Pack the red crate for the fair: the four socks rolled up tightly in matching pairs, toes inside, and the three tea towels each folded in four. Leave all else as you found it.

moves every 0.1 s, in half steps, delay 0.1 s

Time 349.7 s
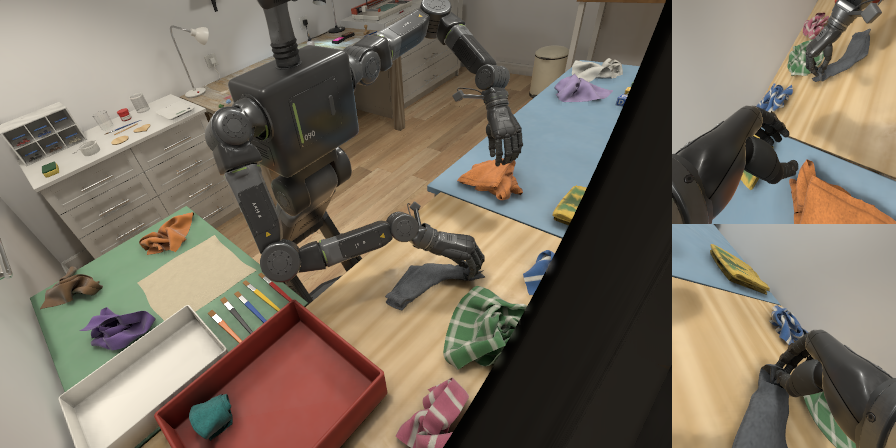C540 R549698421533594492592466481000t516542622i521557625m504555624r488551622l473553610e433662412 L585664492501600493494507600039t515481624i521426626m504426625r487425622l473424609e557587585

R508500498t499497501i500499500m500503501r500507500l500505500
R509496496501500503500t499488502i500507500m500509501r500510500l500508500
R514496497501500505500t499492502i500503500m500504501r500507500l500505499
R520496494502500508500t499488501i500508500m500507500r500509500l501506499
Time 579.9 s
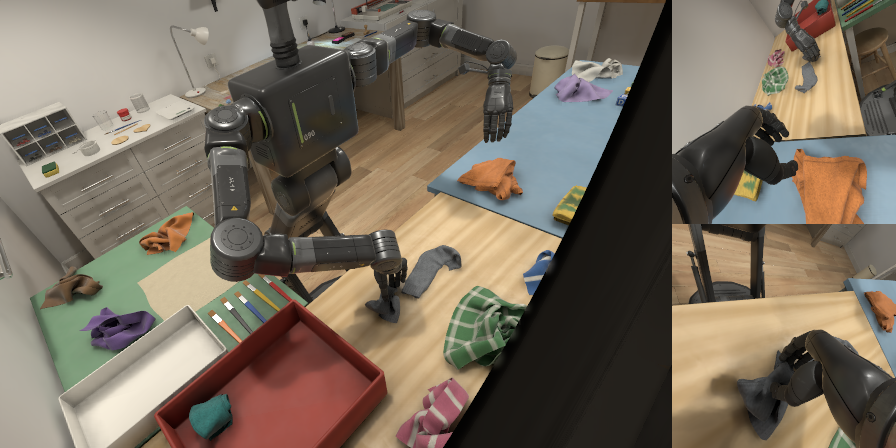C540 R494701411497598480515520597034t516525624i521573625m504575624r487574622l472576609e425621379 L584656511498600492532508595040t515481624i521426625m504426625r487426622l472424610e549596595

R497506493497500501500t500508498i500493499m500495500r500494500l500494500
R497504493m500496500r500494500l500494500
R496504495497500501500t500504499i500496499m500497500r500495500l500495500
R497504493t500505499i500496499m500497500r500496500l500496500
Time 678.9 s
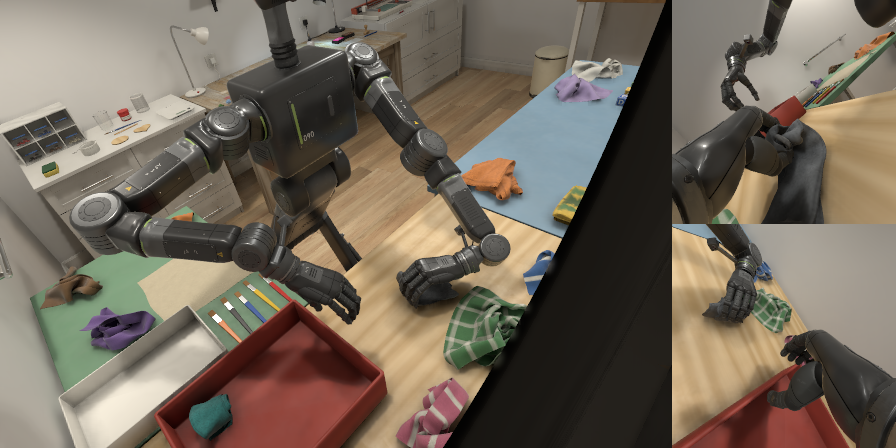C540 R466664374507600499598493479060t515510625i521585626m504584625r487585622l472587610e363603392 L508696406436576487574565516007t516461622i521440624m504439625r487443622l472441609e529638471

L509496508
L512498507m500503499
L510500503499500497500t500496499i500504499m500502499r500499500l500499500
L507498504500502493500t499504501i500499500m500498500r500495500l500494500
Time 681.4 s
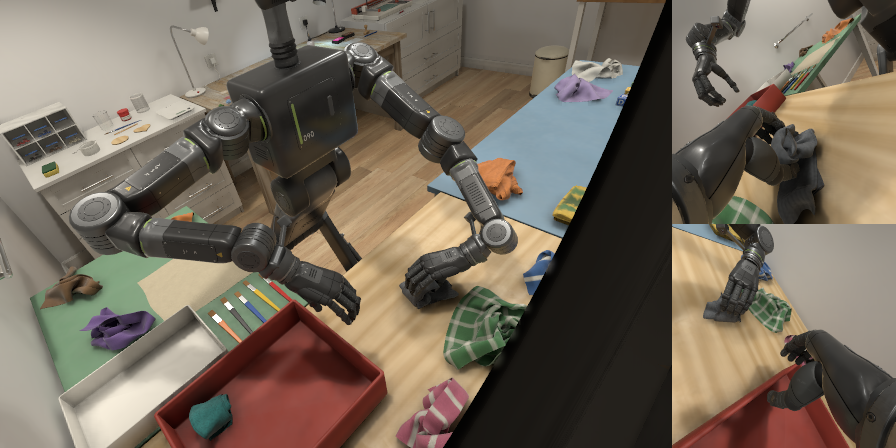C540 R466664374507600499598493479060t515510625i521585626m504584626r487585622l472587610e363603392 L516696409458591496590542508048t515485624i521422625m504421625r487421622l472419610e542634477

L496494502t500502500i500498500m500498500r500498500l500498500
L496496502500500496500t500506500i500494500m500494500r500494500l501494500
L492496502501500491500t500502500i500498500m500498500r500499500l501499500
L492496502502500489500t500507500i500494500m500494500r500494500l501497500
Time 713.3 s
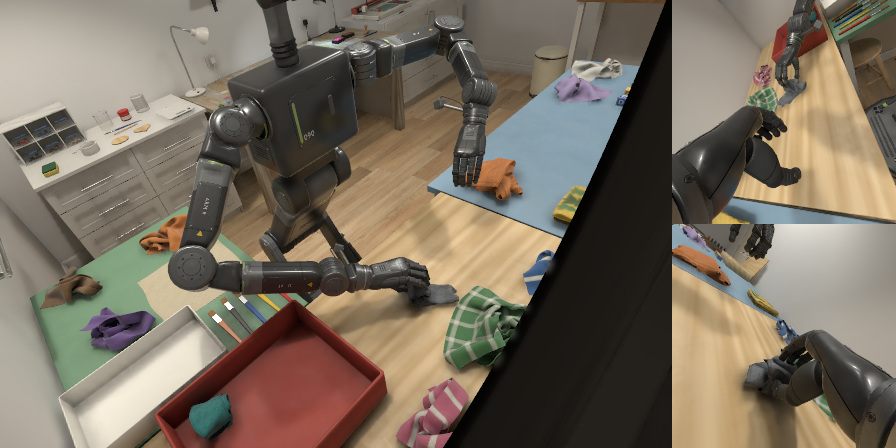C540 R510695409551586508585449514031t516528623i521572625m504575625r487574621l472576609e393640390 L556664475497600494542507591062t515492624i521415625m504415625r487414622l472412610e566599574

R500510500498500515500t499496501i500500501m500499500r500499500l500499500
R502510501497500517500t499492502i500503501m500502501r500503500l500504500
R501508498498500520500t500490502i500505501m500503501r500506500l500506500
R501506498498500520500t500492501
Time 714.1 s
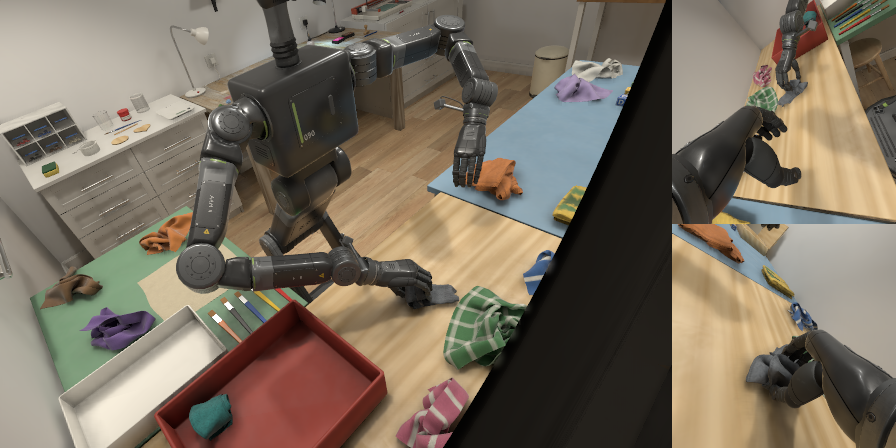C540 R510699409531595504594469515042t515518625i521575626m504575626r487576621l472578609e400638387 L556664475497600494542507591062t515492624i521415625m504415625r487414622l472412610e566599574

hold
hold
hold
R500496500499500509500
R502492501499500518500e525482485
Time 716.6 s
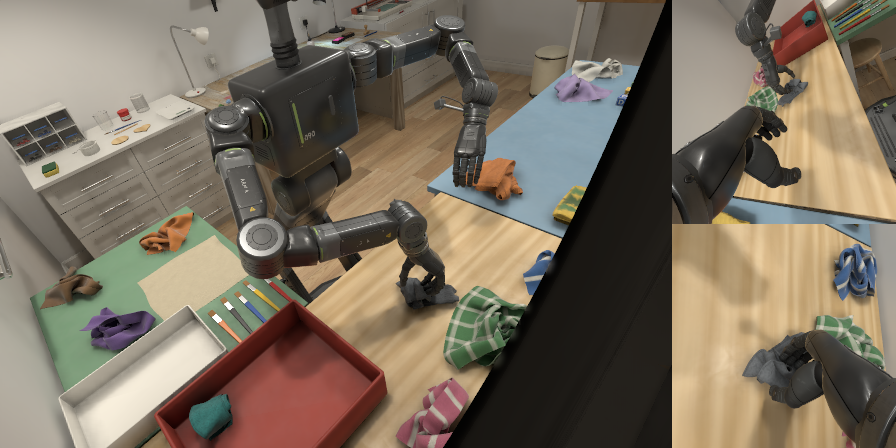C540 R512694409457590494589543514043t515518625i521575626m504575626r487576621l472578609e438625383 L556664475497600494542507591062t515492624i521415625m504415625r487414622l472412610e566599574

R506498501496500523500t500507499m500498499r500493500l500493500
R508500502496500519500t500504500m500497500r500498500l501498500
R508500502497500517500m500499500r500495500l501495500
R506500501498500515500t500505499i500496499m500498500r500496500l500496500
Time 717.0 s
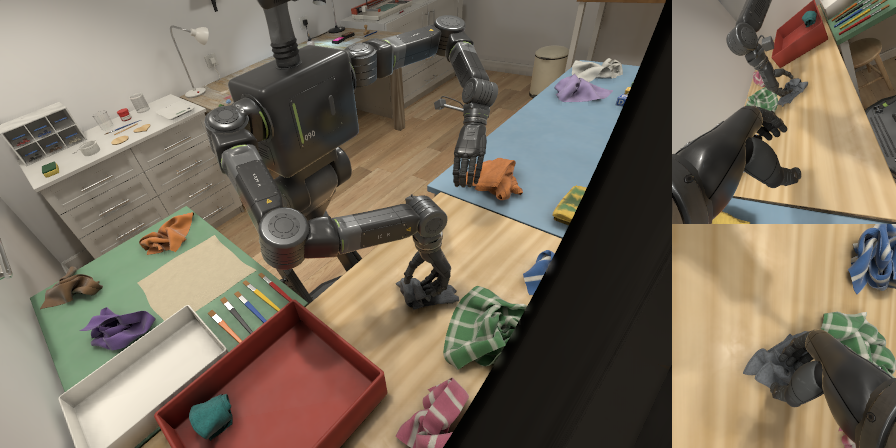C540 R513693409443582491581558513035t515523624i521573626m504573625r487571621l472573609e448624387 L556664475497600494542507591062t515492624i521415625m504415625r487414622l472412610e566599574

R502502501500500500500t500504500i500495500m500496500r500496500l500496500
R498504499501500482500t500502500i500498500m500499500r500497500l500497500
R494502499504500470500t500506499i500497499m500498499r500497500l500497500
R493502500506498466500t500502500i500496500m500496500r500498500e442506477
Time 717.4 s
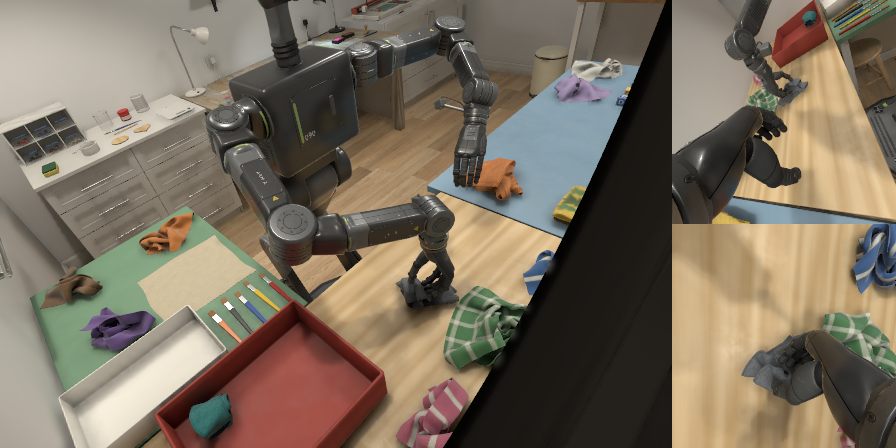C540 R515694409443581491580558512028t515526624i521569625m504570625r487568621l472570609e449624388 L556664475497600494542507591062t515492624i521415625m504415625r487414622l472412610e566599574

R496500500504500477500t500503500i500498500m500499500r500497500l500497500
Rt501506499i500496500m500498500
Rt501514496i500492498m500496499r500497500l500497500
Rr500497500l500497500
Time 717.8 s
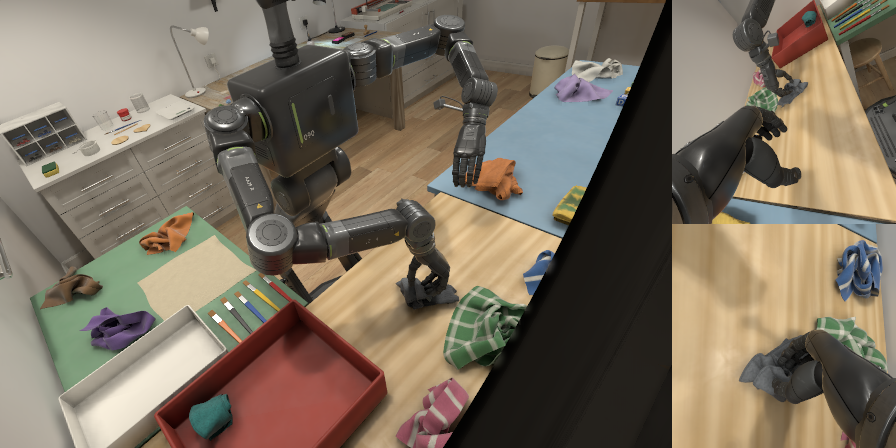C540 R514695409456590493589544514022t515530624i520566625m504568625r487564621l472566609e441625385 L556664475497600494542507590062t515492624i521415625m504415625r487414622l472412610e566599574

Rt501509497m500496499r500497500
R496498500t500503500i500497500m500497500r500497500l500497500
Rt500500501i500499500
Rt500501500i500498500r500498500
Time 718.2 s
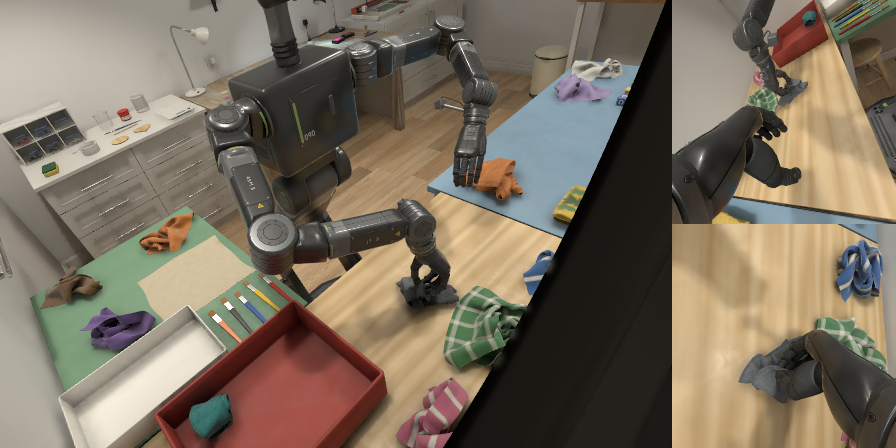C540 R515695409456590493589544514004t516542620i521559624m504563624r487561621l472563609e441625385 L556664475497600494542507591062t515492624i521415625m504415625r487414622l472412610e566599574

Rt500503500i500497500m500498500r500497500l500498500
Rt500501500i500498500l500498500
Rt500498501i500499500m500499500l500498500
Rt499497501m500499500r500498500l500497500
R498500499501500498500t499500500i500499500m500499500
R500500500501500494500t500506498i500496499m500498499
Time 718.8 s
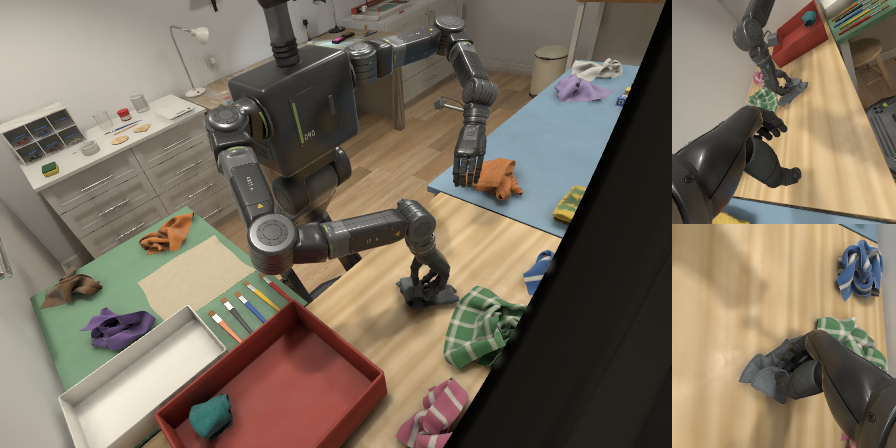C540 R514695409456590493589544514005t516539622i521557624m504560624r487557622l472559609e441625385 L556664475497600494542507591062t515492624i521415625m504415625r487414622l472412610e566599574

R500502500501500491500t501508498m500498500
R500500500502500489500i500496499m500498500r500499500
R499500502502500489500m500498500
R499498502502500489500t500506498i500495499m500497500r500498500l500499500
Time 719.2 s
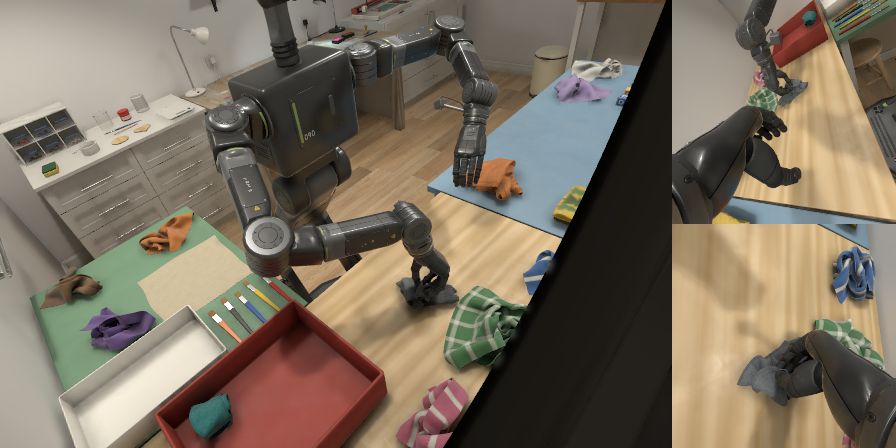C540 R515695409462592494591539514001t516542622i521557624m504559624r487556622l472558609e439626384 L556664475497600494542507591062t515492624i521415625m504415625r487414622l472412610e566599574

R496496500502500489500t500507497i500494498l500498500
R497490498502500489500m500498499
R498486499503500488500i499494498m500498499r500499500
R500480500503500483500
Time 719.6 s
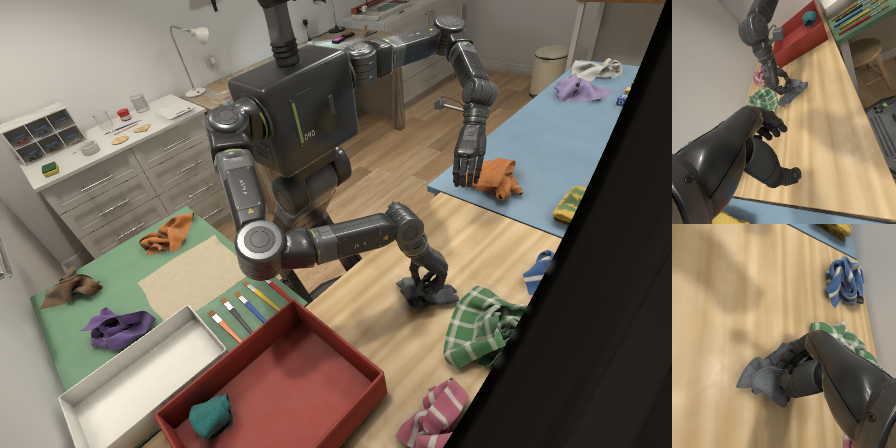C540 R515694410469595495594531515000t516542622i521556625m504557624r487554622l472556609e435627383 L556664475497600494542507591062t515492624i521415625m504415625r487414622l472412610e566599574

R500478500503500479500
R501478498503500476500i500494498
R503482499504500474500
R503490499504500474500
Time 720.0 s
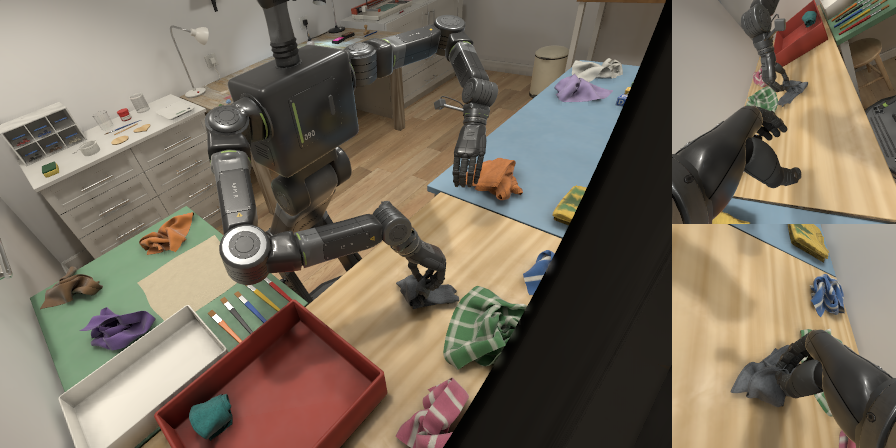C540 R517690409484599497598516515000t516542622i521557625m504557624r487553622l472556609e428627382 L556664475497600494542507591062t515492624i521415625m504415625r487414622l472412610e566599574

R505494499504500474500
R509498501506500475500t501507498
R512498500506500475500
R512500500504500477500
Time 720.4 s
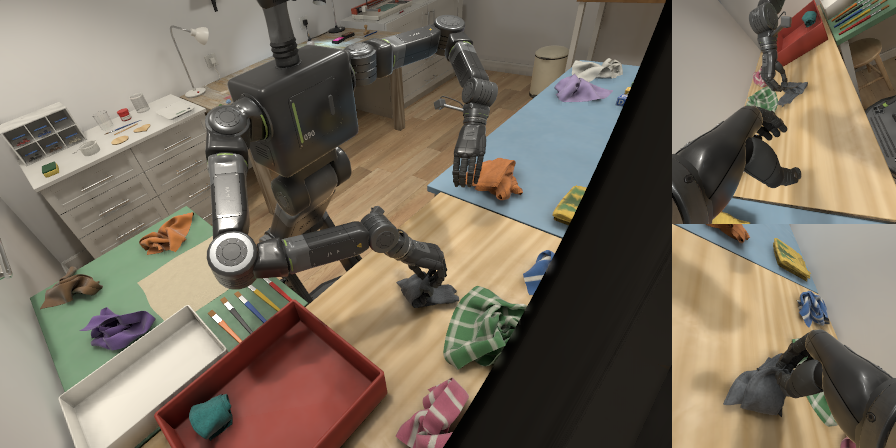C540 R519690410503600501599497516000t516542622i521557625m504557624r487553622l472556609e421630382 L556664475497600494542507591062t515492624i521415625m504415625r487414622l472412610e566599574

R512498500502500480500l501499500
R509498501502500485500t501507498i500493498r500499500
R504500500502500489500
hold
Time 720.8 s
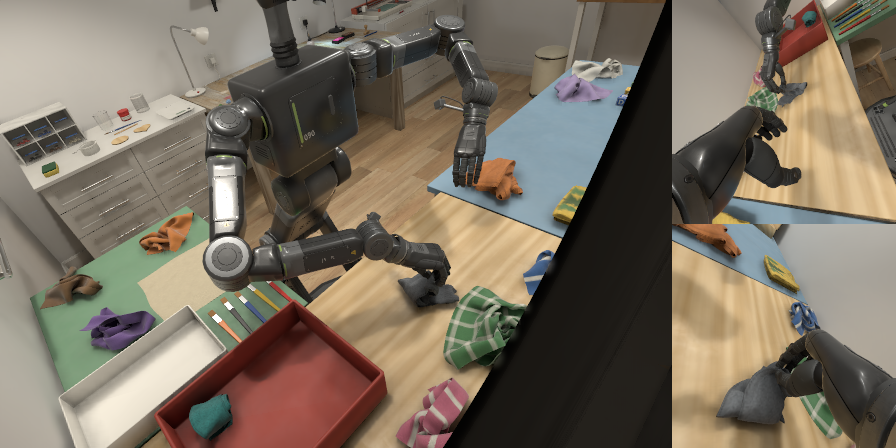C540 R522690410516599503598484515000t516543622i521557625m504557624r487553622l473555609e417633383 L556664475497600494542507591062t515492624i521415625m504415625r487414622l472412610e566599574

Rt500508497m500498499
R498498499i499492497r500499500l500499500
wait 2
R500498500501500494500
R501498498503500488500
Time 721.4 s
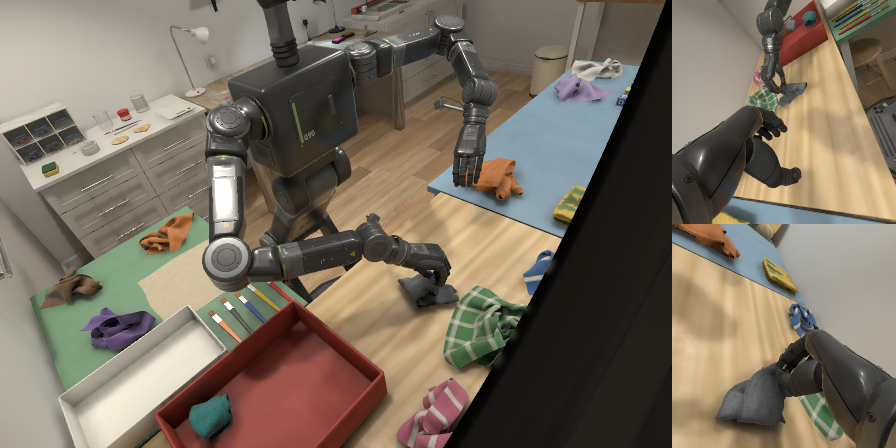C540 R523690410517598503597482515000t516543622i521557625m504556624r487552622l473554609e417633383 L556664475497600494542507591062t515492624i521415625m504415625r487414622l472412610e566599574

R501500498501500482500
R503500499502500478500
R504502500504500474500
R504502498505500473500
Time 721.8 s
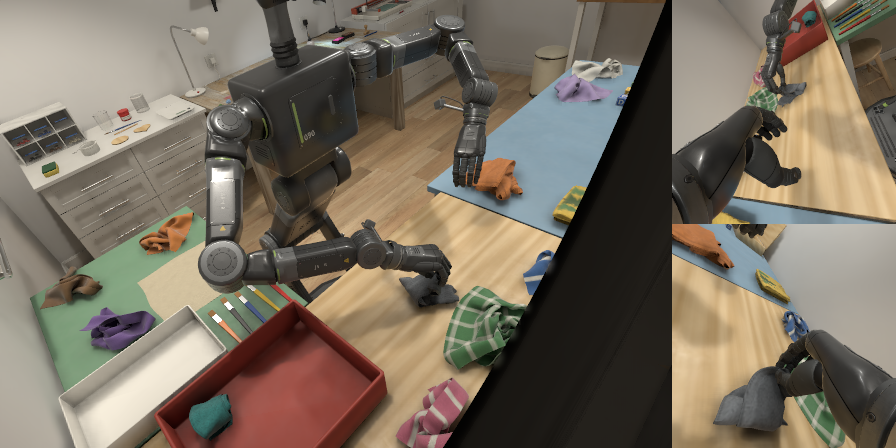C540 R524690410531595504594469515000t516543622i521557625m504556624r487552622l473554609e413636385 L556664475497600494542507591062t515492624i521415625m504415625r487414622l472412610e566599574

R503504499505500473500
R503506499505500473500
R504506500505500473500
R503508499505500473500
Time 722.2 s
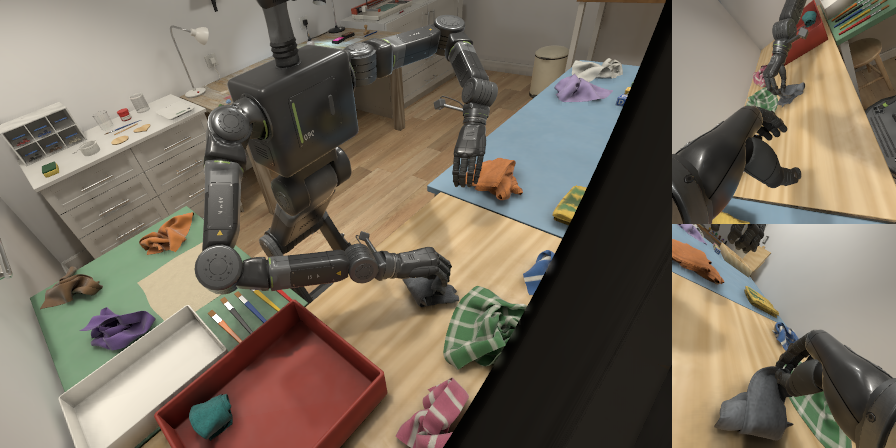C540 R526691410549587508586450514000t516543622i521557625m504556624r487552622l473554609e408641388 L556664475497600494542507591062t515492624i521415625m504415625r487414622l472412610e566599574

R504512500503500479500
R504516500502500485500
R502520501502500489500
R498522499500500496500
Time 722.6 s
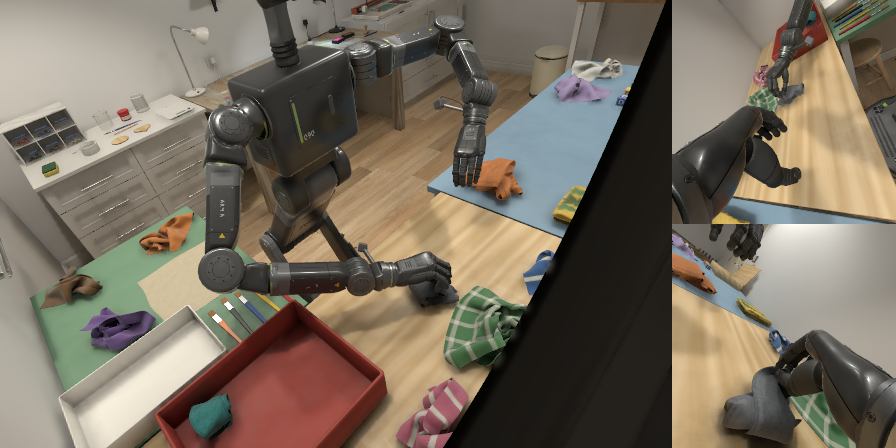C540 R528693410561579510578438512000t516543622i521557625m504556624r487552622l473554609e407645391 L556664475497600494542507591062t515492624i521415625m504415625r487414622l472412610e566599574

R493520500498500508500
R487514499497500517500
R482510499497500521500
R482508499497500524500
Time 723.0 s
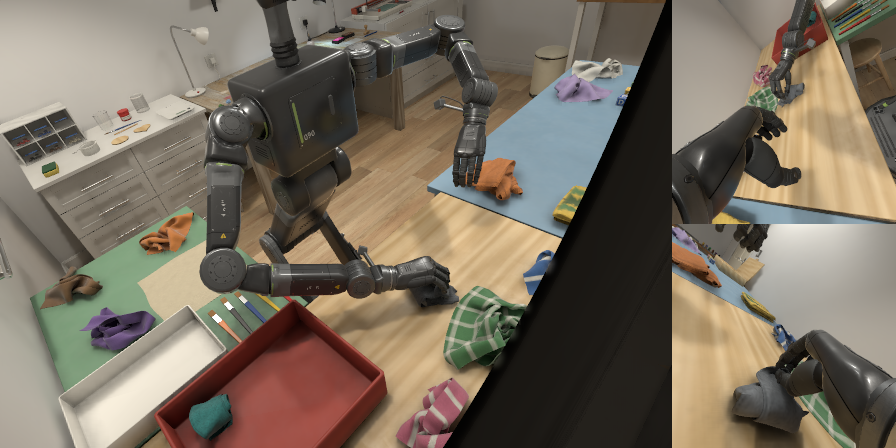C540 R526698410555583509582444513000t516543622i521557625m504556624r487552622l473554609e407646391 L556664475497600494542507591062t515492624i521415625m504415625r487414622l472412610e566599574

R487504499496500526500
R491502499495500527500
R494502499496500526500
R497500498496500523500
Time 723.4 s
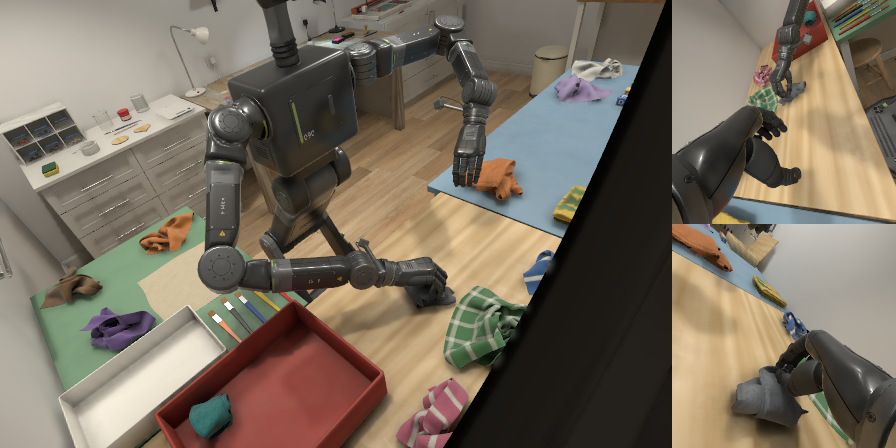C540 R523699410539592506591461515000t516543622i521557625m504556624r487552622l473554609e409642388 L556664475497600494542507591062t515492624i521415625m504415625r487414622l472412610e566599574

R496500500499500518500
R497498501499500513500
hold
hold
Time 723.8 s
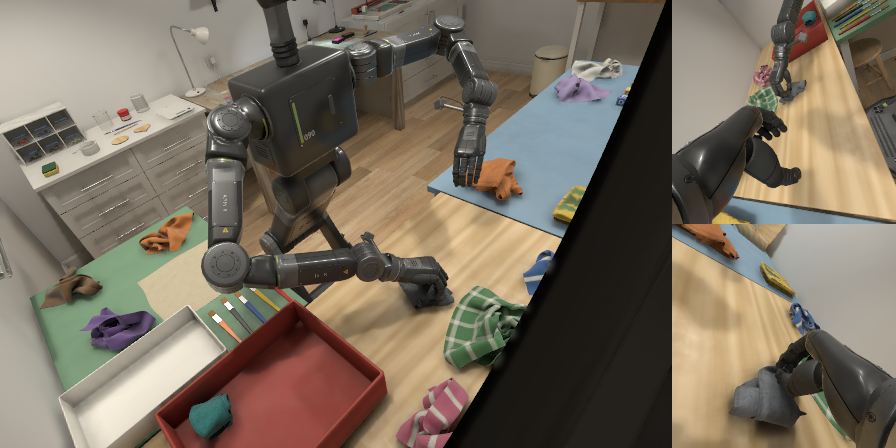C540 R522699410528596504595472515000t516543622i521557625m504556624r487552622l473554609e412639386 L556664475497600494542507591062t515492624i521415625m504415625r487414622l472412610e566599574

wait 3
R498500499
hold
hold
R498500499
hold
R498498499
R498492499500500504500
R497486501498500508500
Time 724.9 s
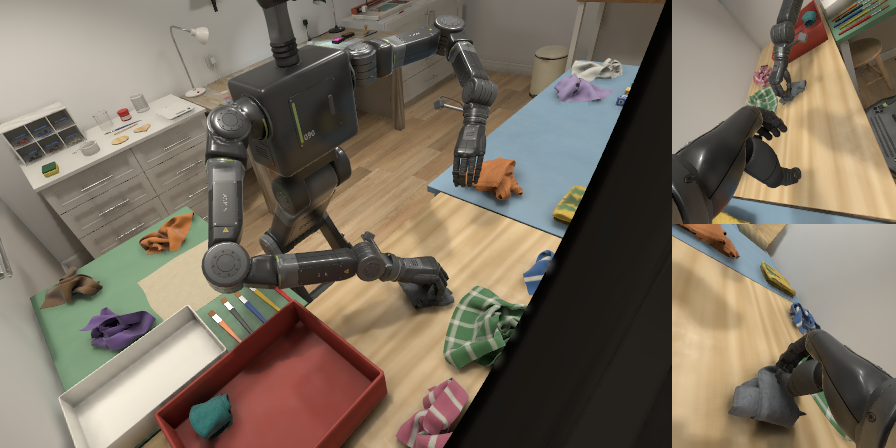C540 R522699409527596504595473515000t516543622i521557625m504556624r487552622l473554609e413638386 L556664475497600494542507591062t515492624i521415625m504415625r487414622l472412610e566599574

R497476501497500512500
R497470501498500515500
R496466502498500520500
R492466502497500521500
